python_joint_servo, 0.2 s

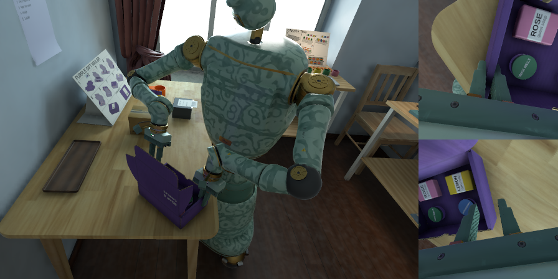R joints 43 53 -64 133 70 -100 108, 374 -182 853, 30 12 -95, -7 -99 -15, 31. L joints 76 23 -112 115 69 -90 130, 368 63 786, 26 -2 -97, -3 -100 1, 9. Torso joints 325. Base. Camera 842 350 1516, -67 -42 -61, -59 80 11
right.servo_j([0.742, 0.917, -1.120, 2.330, 1.223, -1.749, 1.887])
right.gripper.move(0.031)
left.servo_j([1.334, 0.395, -1.956, 2.005, 1.210, -1.565, 2.267])
left.gripper.move(0.009)
torso.move(0.325)
base.move(0.000, 0.000, 0.000)

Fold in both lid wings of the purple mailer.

right.servo_j([0.655, 1.072, -1.013, 2.312, 1.153, -1.375, 1.669])
right.gripper.move(0.000)
left.servo_j([1.331, 0.397, -1.955, 2.001, 1.203, -1.557, 2.265])
left.gripper.move(0.000)
